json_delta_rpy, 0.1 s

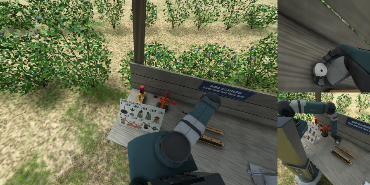R 366 -460 19, 1 0 -100, 53 -85 0, 39, tips 15 20 124, 21 74 125, 4 74 125. Base. Camera 13 160 1051, 59 -10 -80, -17 -98 0

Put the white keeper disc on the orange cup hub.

{"arm": {"grip": 0.25}}
